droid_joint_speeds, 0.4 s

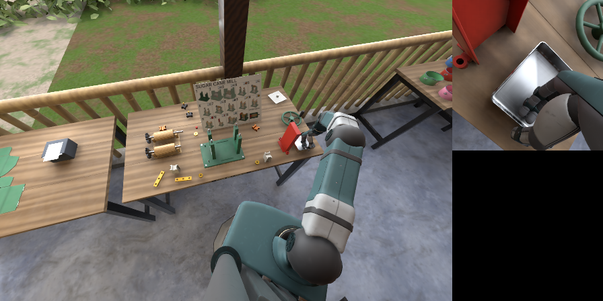R joints 2 76 53 50 -43, 661 -35 786, -45 -39 -80, 61 52 -60, 17, tips 15 31 125, 21 63 126, 4 61 125. Torso joints 692. Base. Head 26 61. Camera -1 202 1626, 44 21 -87, 44 -90 0

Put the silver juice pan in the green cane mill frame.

[0.00, 0.00, 0.01, 0.00, 0.00, 0.96, 0.000, 0.016, 0.000, -0.001, -0.022, 0.000, 0.000, -0.021, 0.000, 0.000, 0.000, 0.000, 0.000, 0.00, 0.00]
